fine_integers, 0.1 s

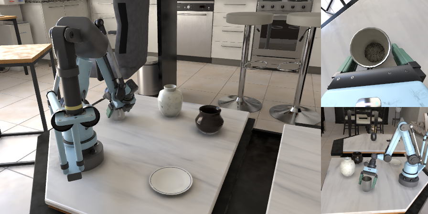R 196 290 37, -19 61 -77, 96 29 0, 94. Camera 1 -884 578, 30 86 -41, 94 -34 -2
19556,29046,3733,-15045,-20307,-5432,9400

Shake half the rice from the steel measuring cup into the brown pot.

19563,29016,3763,-15038,-20311,-5427,5400
